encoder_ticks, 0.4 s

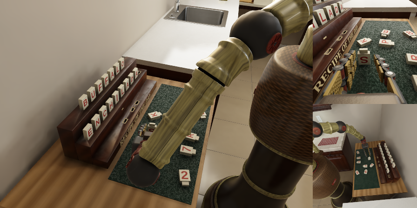R joints -69 77 22 43 -47 92 151, 428 461 57, 47 -79 -39, -86 -51 0, 43. Torso joints 410. Camera 76 970 645, 45 -67 -60, -81 -59 5
1268,2924,2293,2535,1515,3098,3764,43,410

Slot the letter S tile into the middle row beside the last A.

1286,2913,2310,2551,1505,3073,3774,25,410
